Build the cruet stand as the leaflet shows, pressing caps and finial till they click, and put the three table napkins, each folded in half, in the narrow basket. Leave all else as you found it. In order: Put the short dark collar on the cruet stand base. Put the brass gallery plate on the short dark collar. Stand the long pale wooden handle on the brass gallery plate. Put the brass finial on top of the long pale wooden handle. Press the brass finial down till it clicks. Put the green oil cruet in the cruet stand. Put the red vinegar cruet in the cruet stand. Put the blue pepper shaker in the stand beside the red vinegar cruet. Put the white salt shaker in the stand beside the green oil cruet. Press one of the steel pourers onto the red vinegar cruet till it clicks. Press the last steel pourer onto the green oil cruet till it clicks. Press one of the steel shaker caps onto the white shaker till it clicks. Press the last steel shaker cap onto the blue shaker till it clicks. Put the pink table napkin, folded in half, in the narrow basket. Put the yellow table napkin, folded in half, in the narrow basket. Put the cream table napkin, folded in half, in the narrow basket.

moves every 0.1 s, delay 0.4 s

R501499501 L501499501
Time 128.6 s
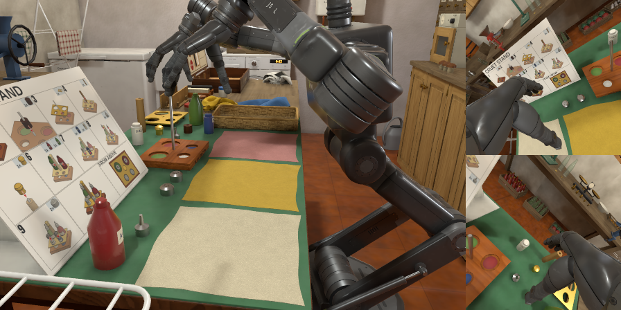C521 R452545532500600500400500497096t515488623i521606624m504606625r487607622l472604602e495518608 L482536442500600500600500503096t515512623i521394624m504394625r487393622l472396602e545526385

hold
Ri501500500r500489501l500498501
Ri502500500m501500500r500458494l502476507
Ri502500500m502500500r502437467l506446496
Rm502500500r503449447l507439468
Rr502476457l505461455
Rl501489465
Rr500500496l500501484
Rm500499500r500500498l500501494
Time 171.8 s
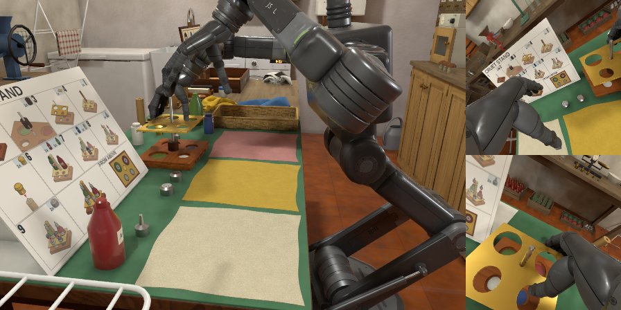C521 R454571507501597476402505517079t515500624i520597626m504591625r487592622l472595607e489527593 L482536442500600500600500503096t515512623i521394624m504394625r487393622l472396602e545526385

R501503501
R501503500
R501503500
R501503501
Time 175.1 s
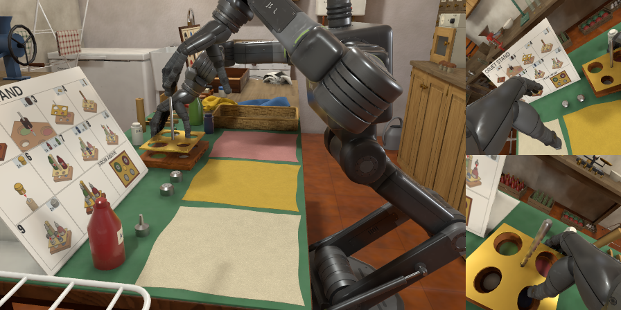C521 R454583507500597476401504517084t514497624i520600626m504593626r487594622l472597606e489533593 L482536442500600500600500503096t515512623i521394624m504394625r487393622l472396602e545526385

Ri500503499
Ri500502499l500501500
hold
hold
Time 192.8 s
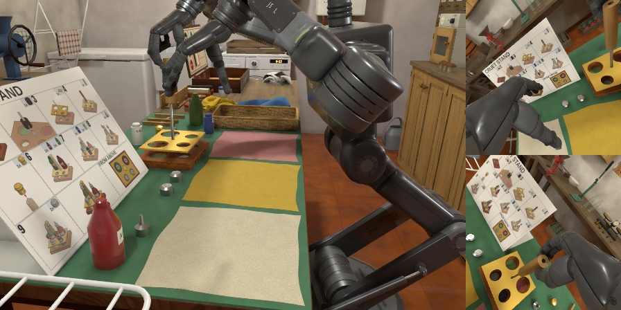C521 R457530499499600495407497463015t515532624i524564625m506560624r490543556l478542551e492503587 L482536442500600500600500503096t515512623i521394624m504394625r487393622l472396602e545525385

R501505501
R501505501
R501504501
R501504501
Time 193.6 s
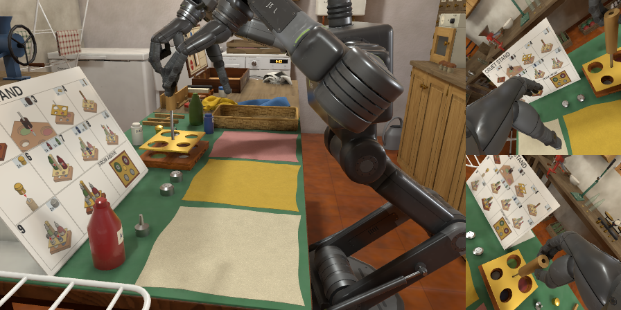C521 R457535499499600494407497463015t515532624i524564625m506560624r490543556l478542551e491506588 L482536442500600500600500503096t515512623i521394624m504394625r487393622l472396602e545525385

R502504501
R502504502e500500501
R501504502e500500501
R501504501e500500500
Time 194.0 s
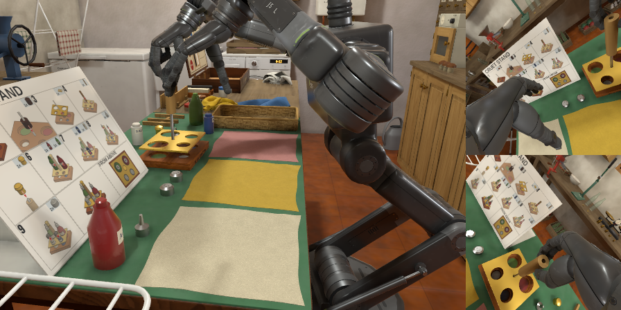C521 R457538499499600495407497463016t515532624i524564625m506560624r490543556l478542551e491507588 L482536442500600500600500503096t515512623i521394624m504394625r487393622l472396602e545525385

R501504501e500501501
R501505501e499504500
R501505501
R501504501
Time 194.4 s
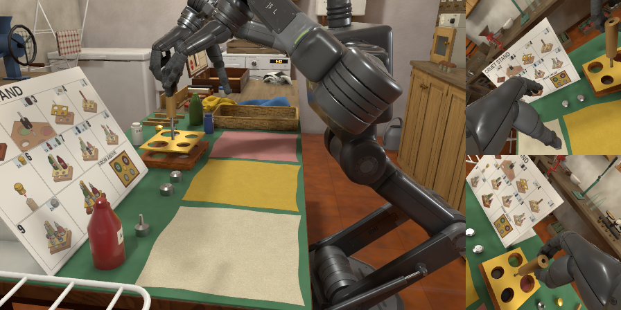C521 R457540499499600494407497463016t515531624i524564625m507560625r490543556l478542551e491508588 L482536442500600500600500503096t515512623i521394624m504394625r487393622l472396602e545526385

R501505501
R501505501
R501504502
R501504502
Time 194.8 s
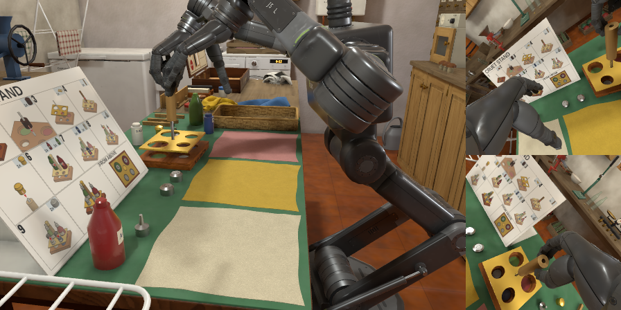C521 R457543499499600494407497463016t515531624i524564625m507560625r490543556l478542551e491509589 L482536442500600500600500503096t515512623i521394624m504394625r487393622l472396602e545525385

R501505501
R502505501
R502504501
R501504501
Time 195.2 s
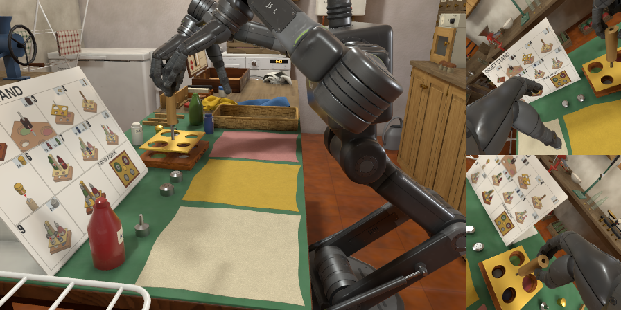C521 R457545499499600494407497463016t516531624i524564625m507560625r490543556l478542551e490510589 L482536442500600500600500503096t515512623i521394624m504394625r487393622l472396602e545526385

R501505501
R501505502
R501505502
R502505501
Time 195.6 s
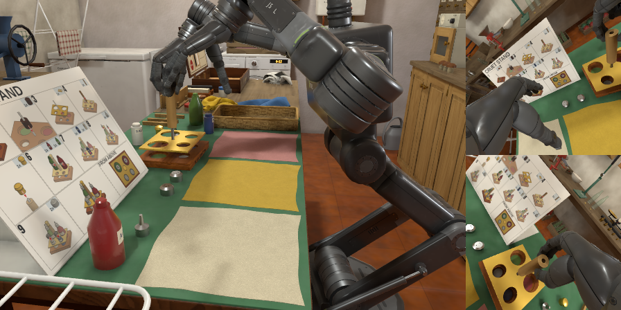C521 R457548499499600494407497463016t516532624i524564625m507560625r490543556l478542551e490511589 L482536442500600500600500503096t515512623i521394624m504394625r487393622l472396602e545525385

R502504501
R501504501
R501505502
R501505501
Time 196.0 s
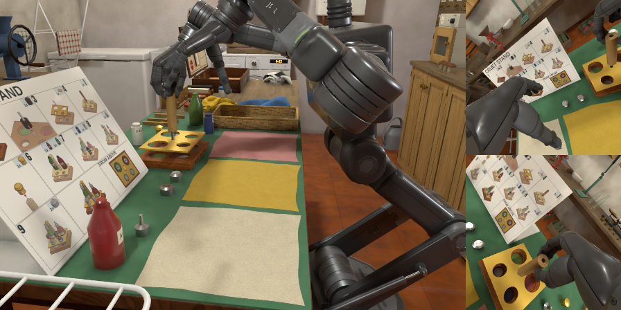C521 R457550499499600494407497463016t516532624i524564625m507560625r490543556l478542551e490513589 L482536442500600500600500503096t515512623i521394624m504394625r487393622l472396602e545525385

R501505501
R502505501
R501504501
R501504501
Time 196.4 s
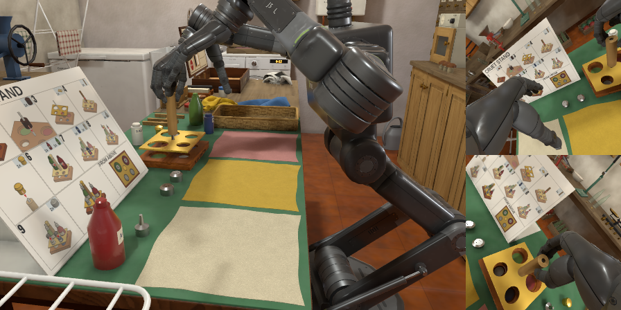C521 R457553499499600494407497463016t516532624i524564625m507560625r490543556l478542551e490514590 L482536442500600500600500503096t515512623i521394624m504394625r487393622l472396602e545525385

R502505501
R502503502
Rt502514496
R501499501
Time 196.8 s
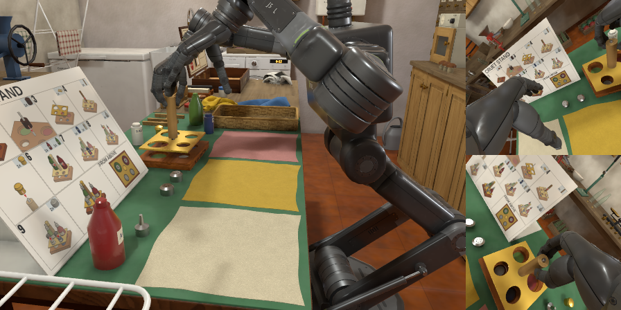C521 R457555499499600494407497464016t516532624i524564625m507560625r490543556l478542551e489516590 L482536442500600500600500503096t515512623i521394624m504394625r487393622l472396602e545525385

hold
hold
hold
hold
hold
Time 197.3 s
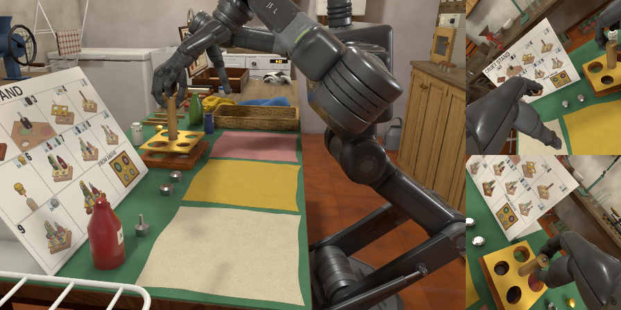C521 R457557499499600494407497463016t516532624i524564625m507560625r490543556l478542551e489516590 L482536442500600500600500503096t515512623i521394624m504394625r487393622l472396602e545525385

Rt501507498i499493498m500499500
Rt501500500i500499500m500499500
Rt500499500i500501500m500501500
Rt500498500i500501500m500502500
Rt500498500i500502500m500503500
Rt500497500i500502500m500503500
Rt500492500i499509500m500510500r500498504l500498503
Rt499489500i499510500m500513500
Ri500507500r500498507l501498506
Rl500500504
Rl501500502
Rr500500502l500500502
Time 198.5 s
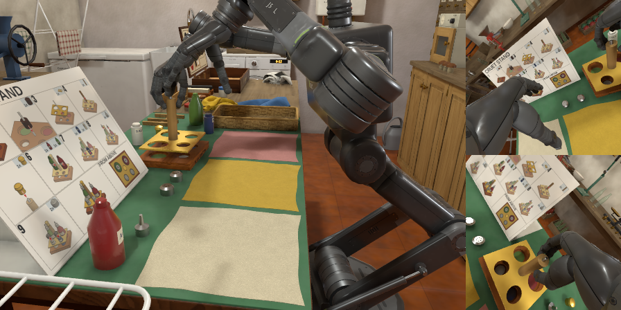C521 R457557499499600495407497463026t516527624i524570626m507566625r490543556l478542551e489516590 L482536442500600500600500503096t515512623i521394624m504394625r487393622l472396602e545526385

Rr500500502
Rr500500502
Rr500500502l500500501
hold
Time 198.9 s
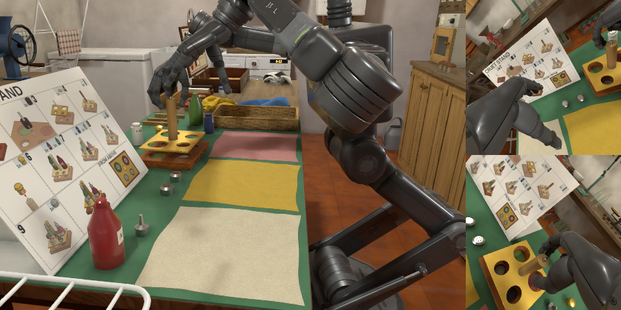C521 R457557499499600494407497463044t515518624i524577626m507577625r490541564l478540557e489516590 L482536442500600500600500503096t515512623i521394624m504394625r487393622l472396602e545526385

Rl501500501
R501496501
R501492501
R501484501l500499501
R501476501
R500472504
R498473509500501500500
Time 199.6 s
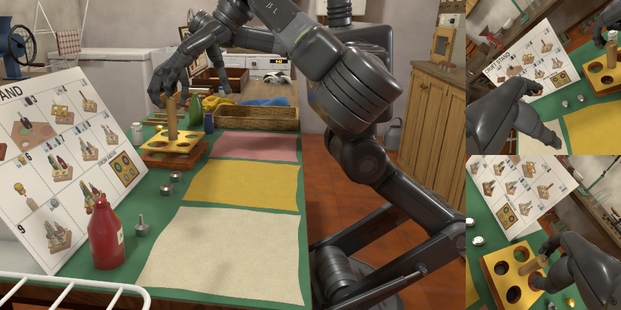C521 R457556499499600494407497463044t515518624i524577626m507577625r490541566l479540559e489516590 L482536442500600500600500503096t515512623i521394624m504394625r487393622l472396602e545526385

R496479516501503500500
R493489525501504500500
R490496531501504500500e506497520
R489500535502505499500
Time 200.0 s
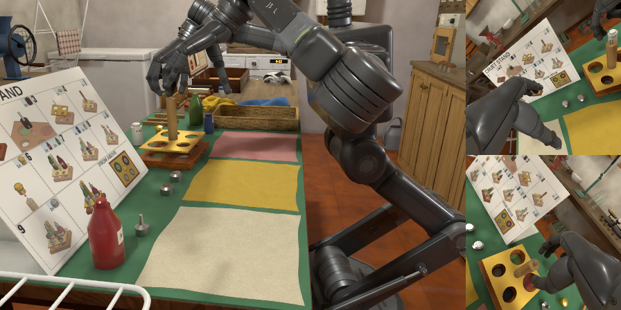C521 R457546500499600495407497464044t515518624i524577626m507577625r490541566l479539560e490512590 L482536442500600500600500503096t515512623i521394624m504394625r487393622l472396602e545525385

R489501535502506499500
R489501535502506500500
R488502535502505500500
R489504534501504499500
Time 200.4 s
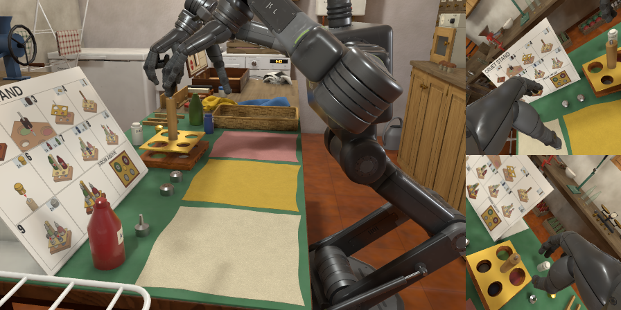C521 R453542511499600496405498469044t515518624i524577626m507577625r490541566l479539560e492510596 L482536442500600500600500503096t515512623i521394624m504394625r487393622l472396602e545526385

R489509533501503499500
R489514530501502500500e508508519
R489518528e508510518
R490521527e508513518
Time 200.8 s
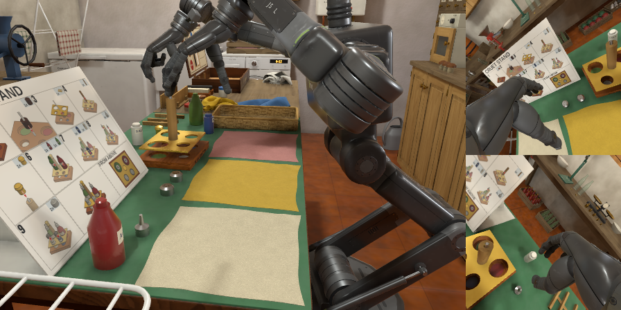C521 R447543525500600499403499477044t515518624i524577626m507577625r490541566l479539560e495511605 L482536442500600500600500503096t515512623i521394624m504394625r487393622l472396602e545526385

R490523526
R490523525
R492524522
R494528517
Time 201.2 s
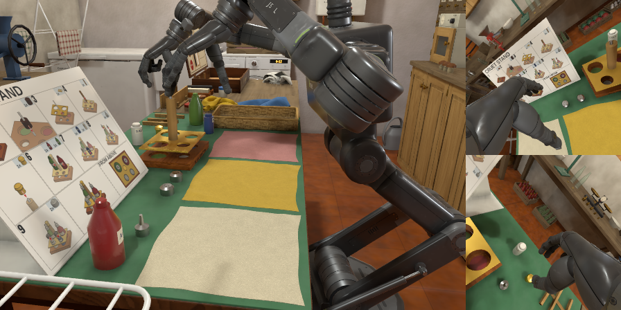C521 R442550538500600500402500479044t515518624i524577626m507577625r490541566l479539560e498515614 L482536442500600500600500503096t515512623i521394624m504394625r487393622l472396602e545525385

R497531510
R499534505
R500534502e501514502
R501536500e501513501
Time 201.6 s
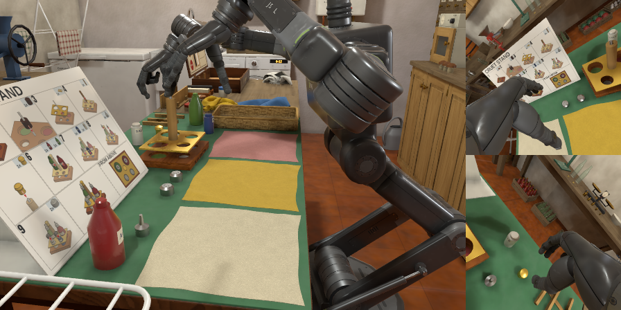C521 R438562548500600500402500479044t515518624i524577626m507577625r490541566l479539560e502522621 L482536442500600500600500503096t515512623i521394624m504394625r487393622l472396602e545526385

R502533500i500499499m499499500
R502531500
R501524500t500501500i500499500
R500517500
